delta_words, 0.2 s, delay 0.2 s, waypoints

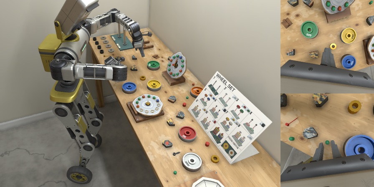R -120 1051 1344, 23 89 39, 86 0 -51, 25. L 38 916 1430, 29 96 -3, -11 0 -99, 0. Base. Camera 1088, 1 66 75, 100 -2 0

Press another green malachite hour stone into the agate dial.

R right 4 down 18 away 8 cw 1 L down 1 near 1 cw 1 B500500500
